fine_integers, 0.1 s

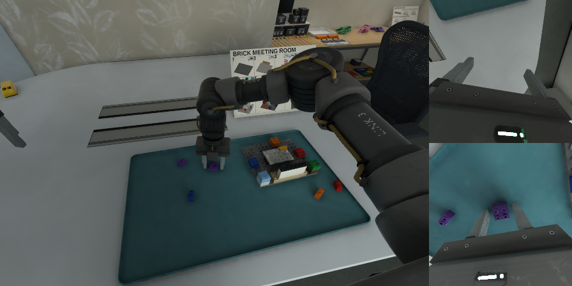R 570 -130 26, 0 0 -100, -33 -95 0, 50. L 450 320 307, 0 0 -100, -90 43 0, 110. Base. Camera 130 -20 582, 69 -18 -70, -25 -97 0
57006,-13038,2573,30951,-5199,-37,5037,45017,32013,30681,16738,-26581,7,11000,0,0,0

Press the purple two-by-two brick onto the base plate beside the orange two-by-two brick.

56997,-13028,2529,30961,-5198,-20,1037,44969,32010,30675,16737,-26581,11,11000,-1,1,-3
